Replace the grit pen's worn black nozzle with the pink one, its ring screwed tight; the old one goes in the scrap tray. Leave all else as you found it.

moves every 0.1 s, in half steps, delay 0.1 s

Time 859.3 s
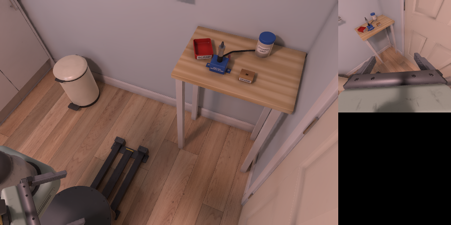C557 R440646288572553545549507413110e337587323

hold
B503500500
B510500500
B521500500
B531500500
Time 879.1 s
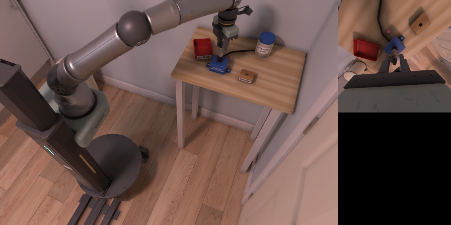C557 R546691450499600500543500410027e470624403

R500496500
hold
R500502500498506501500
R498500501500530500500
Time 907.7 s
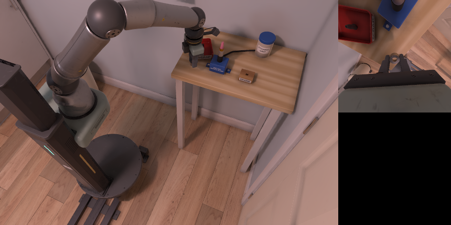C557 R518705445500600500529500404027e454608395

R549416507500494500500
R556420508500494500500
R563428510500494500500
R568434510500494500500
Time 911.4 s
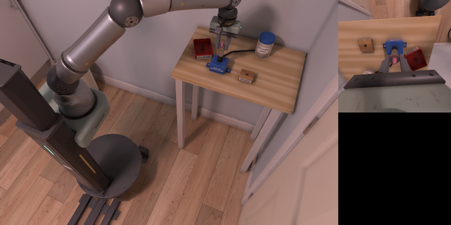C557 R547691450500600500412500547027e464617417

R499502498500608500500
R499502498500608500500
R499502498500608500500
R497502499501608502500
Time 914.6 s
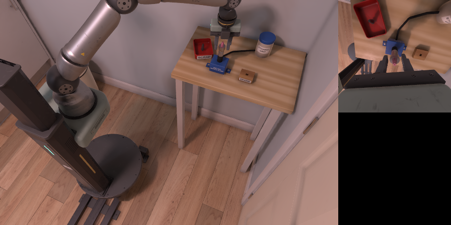C557 R547692450500600500600500500038e459617432

R500500500500390500500
R500500500500392500500
R500500500500392500500
R500500500500392500500
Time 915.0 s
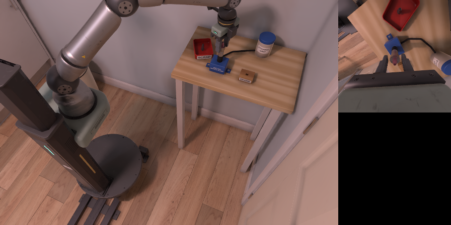C557 R547692450500600500567500574038e460616427

R500500500500392500500e508500473
R500500500500392500500
R499500498500392500500
R498502501500390500500
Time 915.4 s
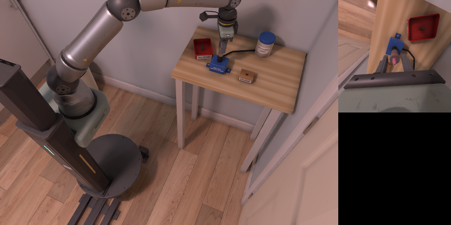C557 R547692449500600500490500600038e462616422

R500502500500392500500
R502500499500392500500
R500498500500392500500
R500500500499392498500
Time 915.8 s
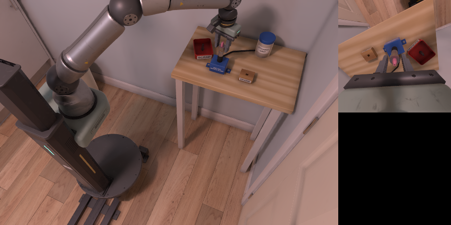C557 R547692450500600500419500559038e464617418

R500500500499390498500e509508474
R500500500500390500500
R502500499500392500500
R500500500500392500500
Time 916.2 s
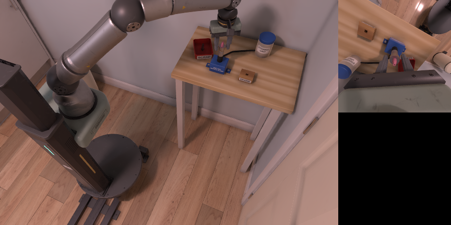C557 R547692450500600500401500490038e465618412

R500500500500392500500
R500500500500392500500
R500500500500392500500
R500500500500390500500
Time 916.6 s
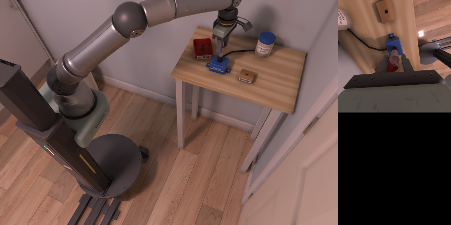C557 R547692449500600500449500414038e467620408

R500500500500394500500
R500502500500408500500e509512476
R500502500500428500500
R500500500500460500500
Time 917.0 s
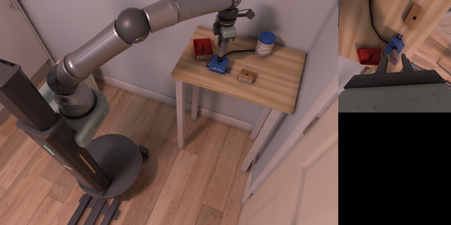C557 R547692450500600500518500402038e469623404

hold
R500500500502498499500
hold
hold
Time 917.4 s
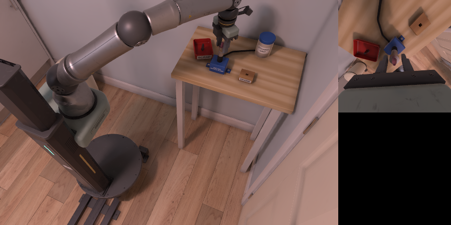C557 R547692449500600500543500410038e470623403

hold
hold
R500500500500500500462
hold
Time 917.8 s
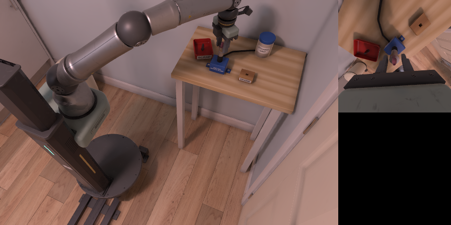C557 R547692450500600501543500410037e470623403

hold
hold
R500500500498516501500
R500500500498546501500
R500500500500574500500
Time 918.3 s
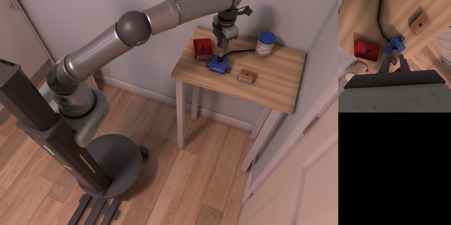C557 R547692450500600501541500409027e469623403

R500500500500594500500
R500500500500604500500
R500500500500608500500
R500500500501608502500
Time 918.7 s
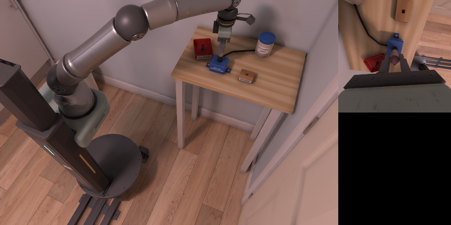C557 R547692450500600500482500402027e468621407

R499500498501608502500
R499500498500608500500e494494516
R499500498500610500500
R499502498500610500500
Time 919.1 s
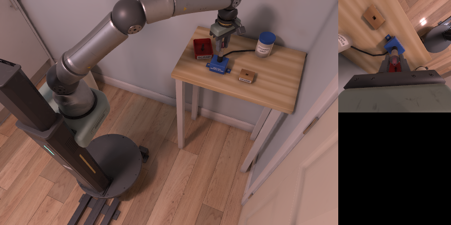C557 R547692450500600500410500456027e466619411

R499502498500608500500
R499502498501608502500
R499502498501608502500
R499502498500610500500
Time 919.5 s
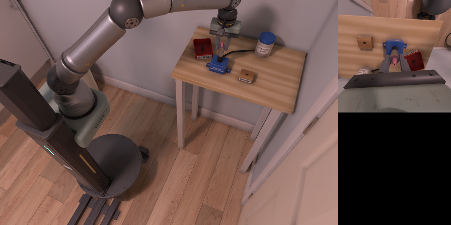C557 R547692450500600501407500538027e464617416

R497502499501610502500
R497502499501608502500
R497502499501608502500e496498515
R497502499501608502500
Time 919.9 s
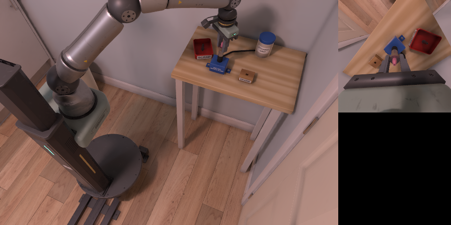C557 R547692450501600500466500594027e462616421

R497502499501610502500
R497502499501610502500
R498502501501608502500
R498502501501608502500
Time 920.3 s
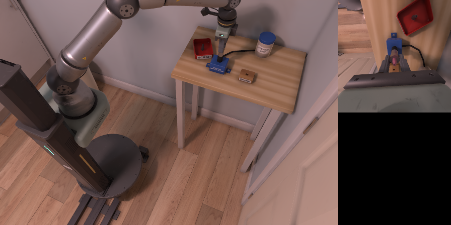C557 R547692450501600500538500592027e461616426

R498502501503610501500
R498502501502608499500
R498502501500608500500
R498502501500608500500e496502517
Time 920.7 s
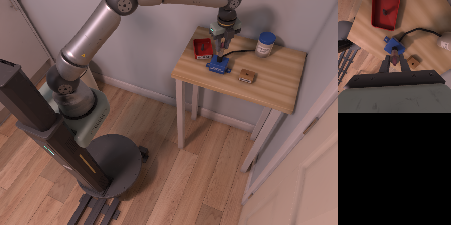C557 R547692450500600500597500524027e459616431

R498502501500608500500
R500502500500610500500
R500502500500610500500
R500502500500600500500
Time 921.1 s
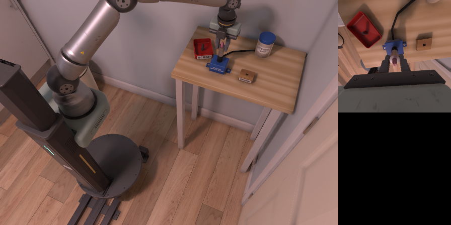C557 R547692450500600500588500453027e459617435

R500502500500584500500
R500502500500556500500
R500502500500524500500
hold
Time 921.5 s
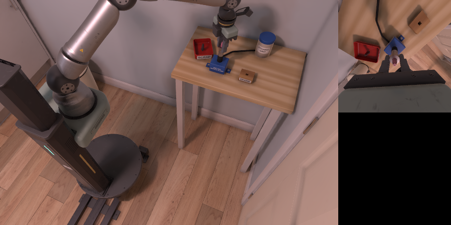C557 R547692450500600500534500406027e458619439

hold
R500502500500500500511
hold
hold
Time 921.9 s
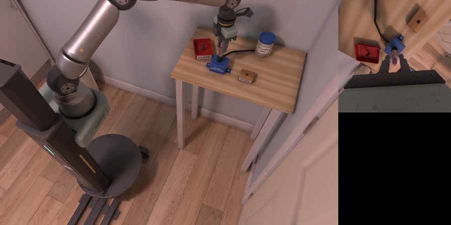C557 R547692450500600500532500405032e458619440

hold
R500500500500494500500
R500500500500470500500
R500498500500442500500
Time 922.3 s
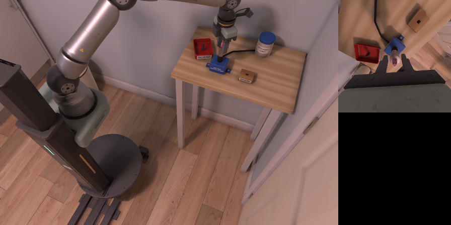C557 R547693450500600500533500406038e458619439

R500498500500416500500
R500500500500398500500
R500500500500392500500
R500500500500392500500
